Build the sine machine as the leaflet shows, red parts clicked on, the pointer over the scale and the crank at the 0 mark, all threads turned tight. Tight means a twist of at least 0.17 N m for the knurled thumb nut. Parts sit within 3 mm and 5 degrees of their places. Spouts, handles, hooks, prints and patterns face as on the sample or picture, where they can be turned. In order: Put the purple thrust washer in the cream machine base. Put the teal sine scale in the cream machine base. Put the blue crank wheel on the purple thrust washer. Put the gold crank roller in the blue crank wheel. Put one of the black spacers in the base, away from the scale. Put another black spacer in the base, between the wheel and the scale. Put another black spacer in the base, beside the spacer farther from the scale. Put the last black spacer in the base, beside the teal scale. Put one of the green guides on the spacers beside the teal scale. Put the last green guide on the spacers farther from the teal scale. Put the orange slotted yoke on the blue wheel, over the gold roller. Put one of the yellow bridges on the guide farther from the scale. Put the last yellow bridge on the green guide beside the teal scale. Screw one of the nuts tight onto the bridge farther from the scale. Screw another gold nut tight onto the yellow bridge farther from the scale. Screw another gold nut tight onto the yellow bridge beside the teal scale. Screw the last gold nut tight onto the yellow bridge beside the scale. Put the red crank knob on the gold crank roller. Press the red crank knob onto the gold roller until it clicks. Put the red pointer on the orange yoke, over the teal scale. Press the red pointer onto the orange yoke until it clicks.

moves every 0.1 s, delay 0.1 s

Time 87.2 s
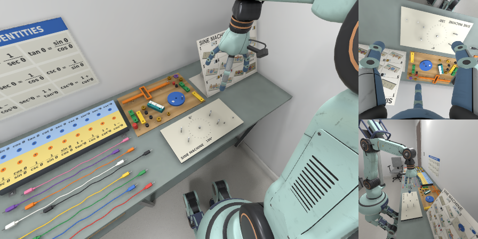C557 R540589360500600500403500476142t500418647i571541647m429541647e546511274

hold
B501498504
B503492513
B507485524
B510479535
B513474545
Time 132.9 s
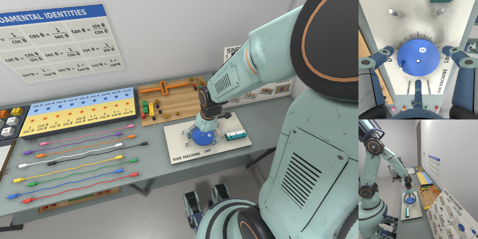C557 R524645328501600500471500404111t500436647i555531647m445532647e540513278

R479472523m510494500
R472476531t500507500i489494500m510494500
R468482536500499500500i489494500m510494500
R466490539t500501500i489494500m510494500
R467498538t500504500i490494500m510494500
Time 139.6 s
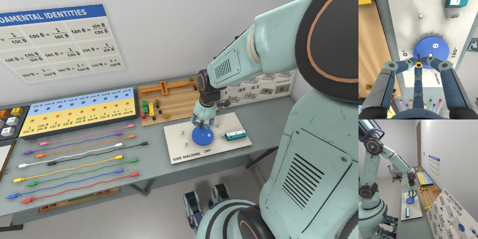C557 R523640336500600500471500404011t500488646i512507646m488507646e540513279

R500503500
R500504500
R500504500
R500504500
hold
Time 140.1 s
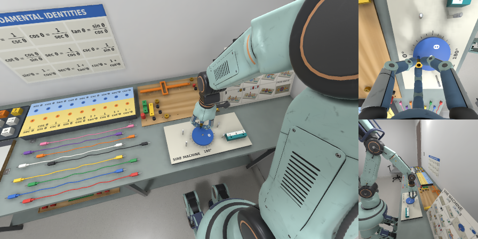C557 R523642336500600500471500404011t500488646i512507646m488507646e540514280

hold
Ri491496495m508497496
hold
R500501500
R500505500
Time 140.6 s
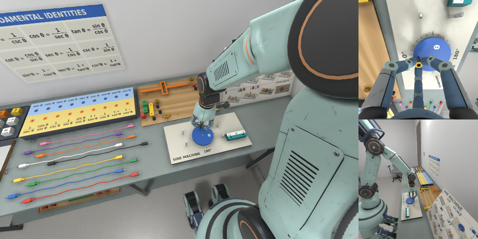C557 R523643336500600500471500404011t500488646i512507646m488508646e540514281

R500510500
R500511500
R500509500
R500506500
R500504500t500504498i493496497m506497497
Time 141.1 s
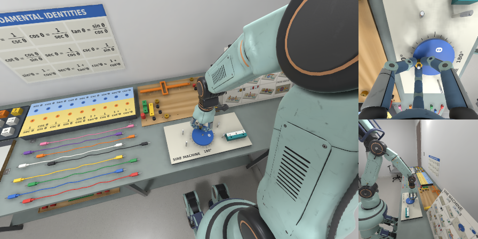C557 R523647336500600500471500404011t500488646i512507646m488508646e539516284

Rt500501499i498499499m502499499
R500500500500501500500t500499500i501501500m499501500
Rt500497500i503502500m497502500
Rt500495500i504503500m496503500
Rt500491500i506504500m494503500
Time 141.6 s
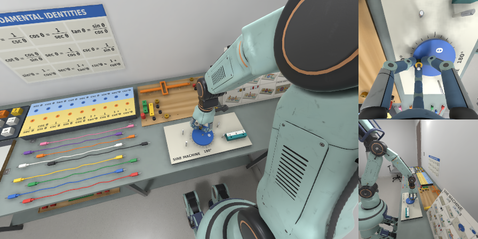C557 R523648336500600500471500404015t500486646i514508646m486509646e539516285

Rt500494500i504502500m496502500
hold
R500499500t500499500
R500496500
R500491500
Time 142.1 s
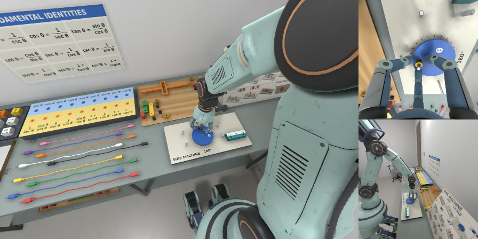C557 R523647336500600500471500404027t500479646i519511646m481511646e539516284

R496485502500502500500
R490480506500506500500
R481476511500510500500
R472476515500514500500
R463480520500518500500
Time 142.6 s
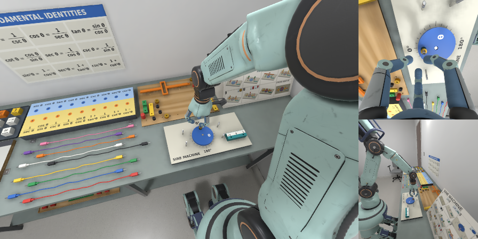C557 R515636340500600500457500410027t500478646i519511646m481511646e538514280

R457486524500520500500
R453492527500521500500
R452497528500522501500
R452501526500523501500
R455504525500522501500
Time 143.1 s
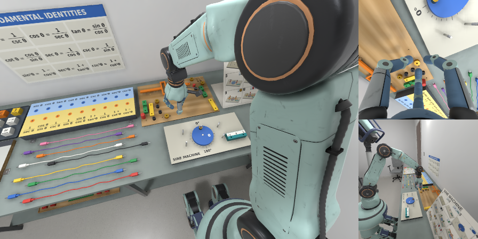C557 R493632353501600500428500431027t500478646i519511646m481511646e530520288

R460508522501520501500
R467512519501517501500
R476516514501513501500
R484518509500509500500
R491517505500505500500
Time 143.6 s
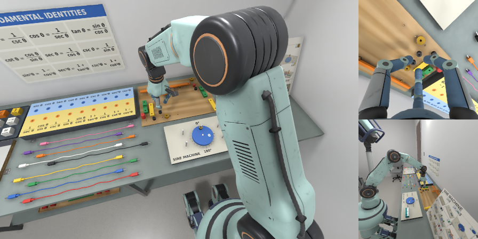C557 R474639363501600500409501458027t500478646i519511646m481511646e517534301

R495514503501503501500
R498509501501501501500
R500506500
hold
R500501500
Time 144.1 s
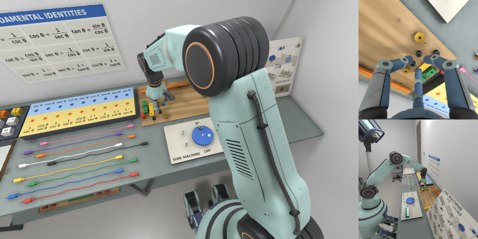C557 R473644364500600500408500460027t500478646i519511646m481511646e516536302

hold
hold
R500506499
R501512499
R501516499
R500517500
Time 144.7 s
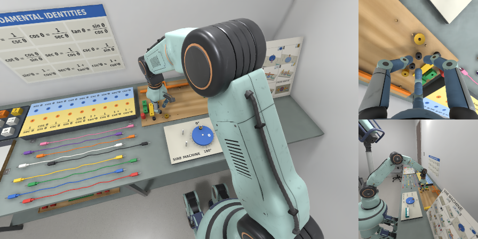C557 R473648363500600500408500460027t500478646i519511646m481511646e515538304

R500516500
R500514500t500505500i496498500m503498500
R500510500
R500505500t500505500m503498500
R500502500t500505500i496498500m503498500
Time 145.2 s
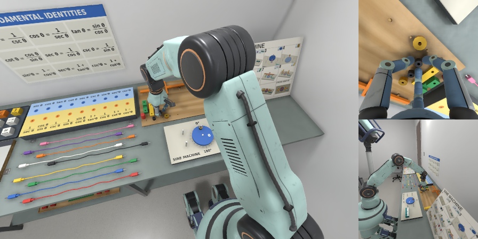C557 R473654363500600500408500460020t500483647i516509646m484510646e514541305

Rt500505500i496498500m503498500
Rt500505500i496498500m503498500
Rt500499500i501500500m504497500
Rt500503498i496497498m503498498
Rt500506497i492495496m507496496
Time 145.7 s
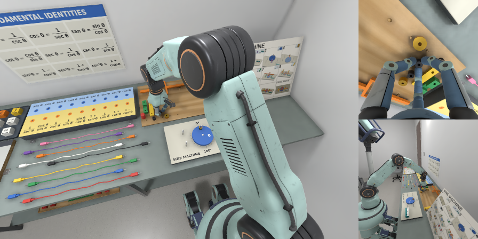C557 R473655363500600500408500460015t500486647i514508647m486508647e514541306

Rt500505498i494497497m503498498
hold
R501499499
R503494496m504498498
R507487492
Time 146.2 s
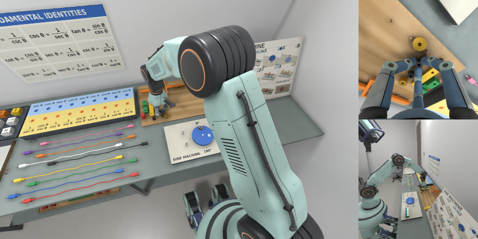C557 R473654363500600500408500460013t500487646i513508646m486508646e514541305

R514479484
R521473476
R527471468
R532473463i495496497m505498498
R533479462t500505498i494496497m506497497
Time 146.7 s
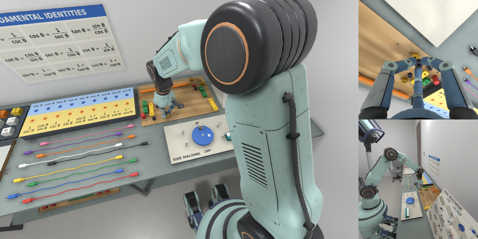C557 R484642351500600501408500460013t500487646i513508646m486508646e522527295

R533485462i494495497
R530491465
R525496471
R518499479i493496497
R512502486
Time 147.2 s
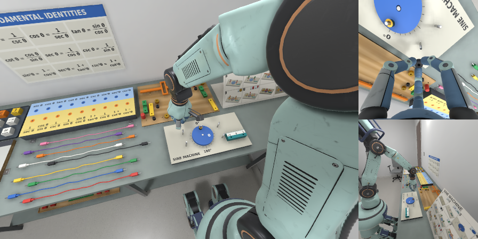C557 R499636333500600501408500460013t500487647i513507646m487508646e534514279

R507505492
R504507496
R502506498
R500505500
hold
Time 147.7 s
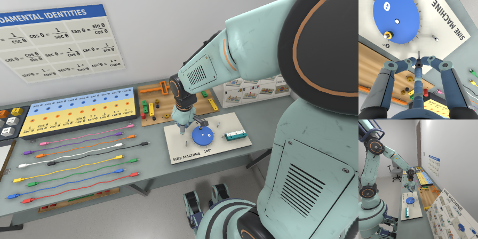C557 R502638330500600500408500460013t500487647i513507647m487508646e535513278

R500501500
hold
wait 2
R501502499
R502503498
R501503499
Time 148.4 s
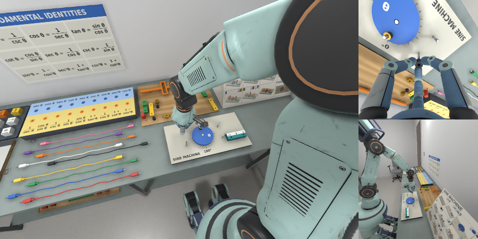C557 R503639329500600500408500460013t500487647i513507647m487508646e535514278

R500503500
R500504500
R500504500
R500504500
R500504500
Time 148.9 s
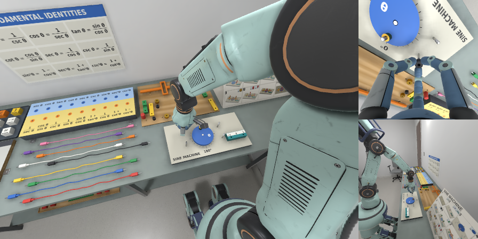C557 R503641329500600500408500460013t500487647i513507647m487508646e535514279

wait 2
R500500500
hold
R500501500
R500505500
R500511500
R500516500
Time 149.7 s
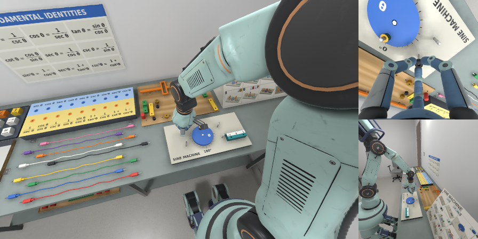C557 R503643329500600500408500460013t500487647i513507647m487508646e534515280

R501519500
R501516500i493496496m505498498
R500510500m503498499
R500506500t500503498i494496497
R500504500t500503499i496497498m502499499
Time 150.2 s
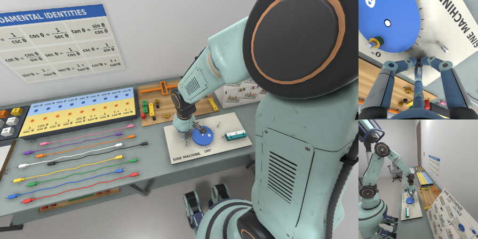C557 R503651329500600500408500460013t500487646i513508646m486508646e531518286

Rt500501499i499499499m501500499
Rt500499500i501501500m500501500
R500500500500501500500t500497500i503502500m498502500
Rt500495500i505502500m496503500
Rt500492500i506503500m494503500
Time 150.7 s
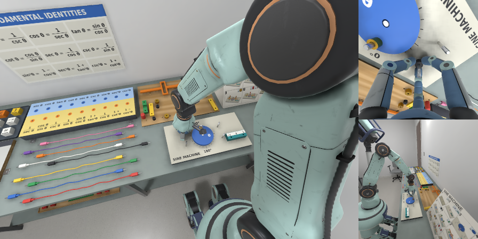C557 R503652329500600500408500461017t500485646i515509646m485509646e531518286

Rt500494500i503502500m497501500
Rt500497500
R500496500
R500492500
R500485500
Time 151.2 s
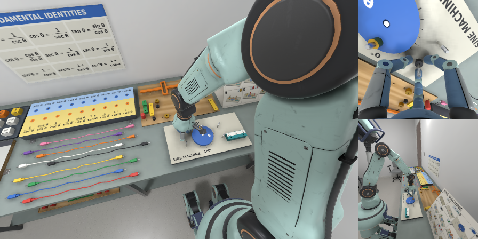C557 R503651329500600500408500461027t500478646i518511646m481511646e531518285

R500479501
R501473506500503500500
R503469513500507500500
R507466524500513500500
R510467534499519500500
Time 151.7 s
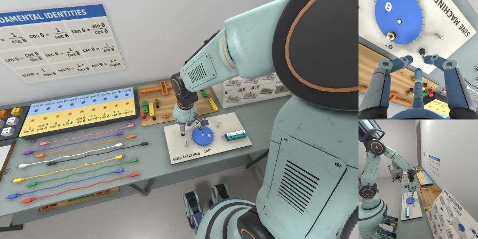C557 R504635335500600501404500472027t500478646i518511646m481511646e536513278

R512473545500524500500
R514480554500528500500
R515487560500530500500
R516493562500530500500
R517499563500529499500
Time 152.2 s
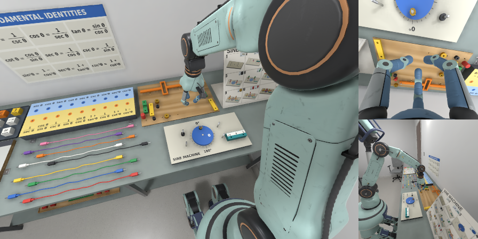C557 R511625361500600499402500518027t500478646i518511646m481511646e536518287

R517503562501529499500
R516509561501530500500
R514514557501529500500
R513520550501527500500
R511524542502523500500
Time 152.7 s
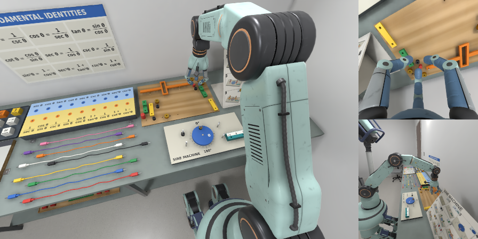C557 R519629393500600499426501567027t500478646i518511646m481511646e536537311

R508525531502517500500
R504524520501511500500
R502520512501507500500
R501516507
R501510503501501500500
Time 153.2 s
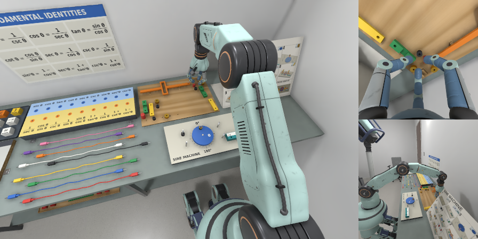C557 R523641406500600499445500583027t500478646i518511646m481511646e537554323

R500506500
R500503500
hold
hold
hold
R499506500
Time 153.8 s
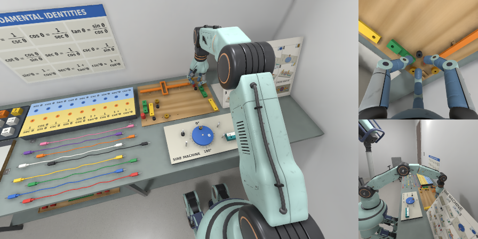C557 R523644407500600500445500584027t500478646i518511646m481511646e537556324

R498512501
R498516501
R499517501
R500516500
R500514500t500505500i497497500m503498500
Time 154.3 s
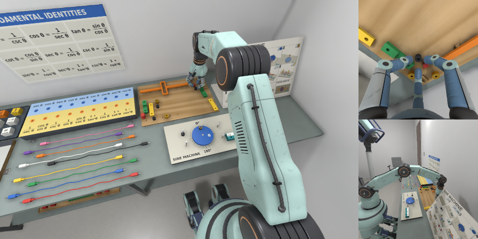C557 R522651407500600500445500584027t500478646i518511646m481511646e536560326

R500510500
R500506500t500505500i496498500m504498500
Rt500505500i496498500m504498500
Rt500505500i496498500m504498500
Rt500505500i496498500m504498500
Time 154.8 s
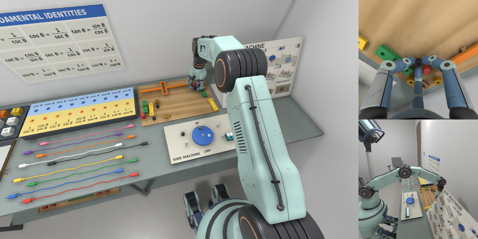C557 R522655407500600500445500584017t500484646i515509646m485509646e536561326

Rt500501500i499499500m500499500
Rt500503498i495497497m504497498
Rt500505497i492495496m507496496
Ri493495496
hold
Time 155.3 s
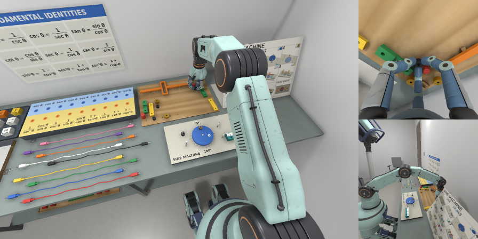C557 R522655407500600500445500584013t500486647i513508647m486508646e536561326

Rm506497497
R500496500
R500491499
R502485495
R504479489
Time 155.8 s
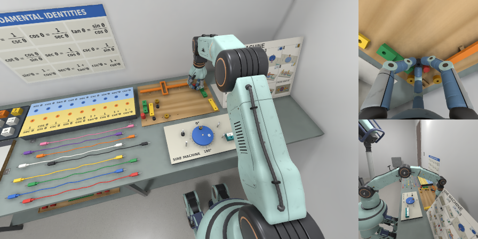C557 R522652406500600500445500584013t500487647i513508647m487508646e536558325

R507474479
R510473469
R514475460
R516481453
R517487448
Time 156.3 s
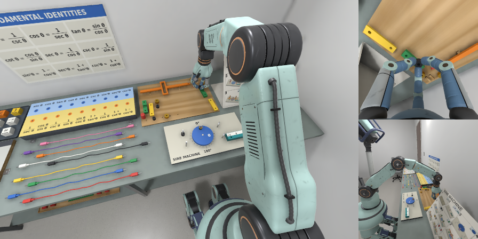C557 R527640394500600501445499584013t500487647i513507647m487508646e539541315

R518492445
R518495444
R518497444
R518498447
R517499450
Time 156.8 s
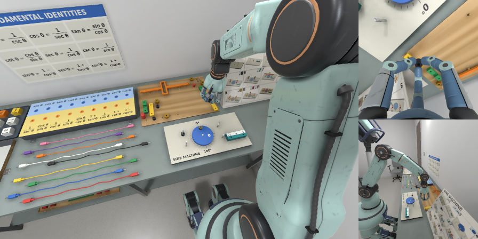C557 R538635361500600501445499583013t500487647i513507647m487508646e544518290

R515500456
R512500464
R509500474
R506502483
R503505490
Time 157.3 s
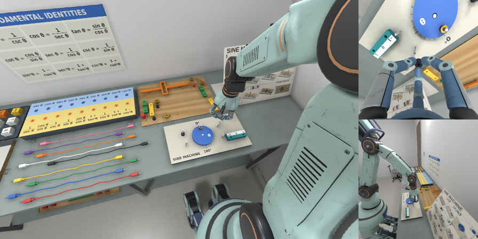C557 R545635341500600501445499584013t500487647i513507647m487508646e546512278

R502507495
R501507498
R500505500
hold
R500501500
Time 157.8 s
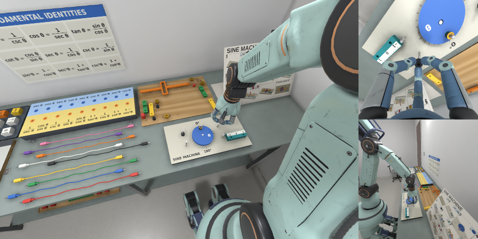C557 R546638339500600500445500584013t500487647i513507647m487508646e546513279

hold
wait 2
R499501500
R499502500501500500500
R499502501
R500503501
